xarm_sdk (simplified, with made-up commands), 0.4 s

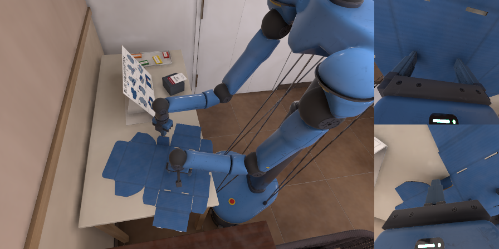R 542 -55 80, 0 0 -100, -86 50 0, 0. L 458 137 17, -3 -16 -99, 98 -18 0, 94. Base. Camera 455 564 1002, -3 -59 -80, -100 2 3
right.set_servo_cartesian([542.3, -55.0, 79.9, -179.8, -0.1, -120.3])
right.set_gripper_position(0)
left.set_servo_cartesian([458.3, 137.3, 16.7, 180.0, 9.3, 79.9])
left.set_gripper_position(846)
base.move(0.0, 0.0, 0.0)

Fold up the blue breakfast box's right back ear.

right.set_servo_cartesian([554.0, -3.4, 57.5, -180.0, 0.0, -120.3])
left.set_servo_cartesian([456.9, 138.0, 1.9, 180.1, 9.8, 79.9])
left.set_gripper_position(850)
base.move(0.1, 0.0, 0.0)
